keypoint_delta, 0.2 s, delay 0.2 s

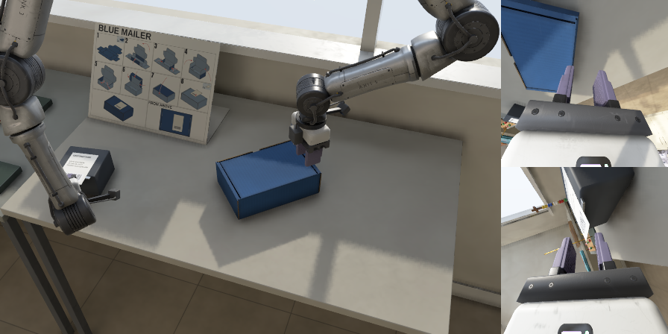R -480 905 894, -40 34 85, 14 94 -31, 34. L 125 814 902, 0 100 0, 40 0 -92, 34. Base. Camera 1778, -1 69 73, 100 2 0

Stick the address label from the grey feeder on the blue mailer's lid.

R492511523497501498497501498 L499500500500500499500500499
